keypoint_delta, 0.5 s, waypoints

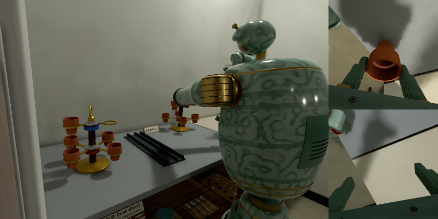R 467 91 1202, 0 100 1, -50 -1 87, 110. L 439 336 1007, 35 94 -2, 8 0 100, 57. Base. Camera 408, 1 20 98, 100 -4 0

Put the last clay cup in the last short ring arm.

R499500500501500499501500499 L395459455488501503509501522 B500500500
